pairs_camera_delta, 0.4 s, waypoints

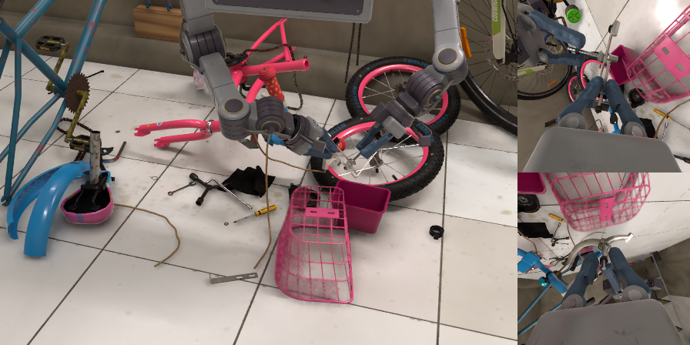R 234 -52 1278, -65 71 27, 14 46 -88, 16. L 153 -49 1277, 73 37 57, -62 71 34, 3. Base. Camera 952, 2 -83 -55

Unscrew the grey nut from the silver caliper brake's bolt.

R: position x=+0 y=+0 z=+0 rotation rx=-36.6 ry=+39.7 rz=+15.5 | L: position x=+0 y=+0 z=+0 rotation rx=+0.1 ry=+0.1 rz=-0.1 grip=-3 | base forward=+0 left=+0 turn_left=+0.0
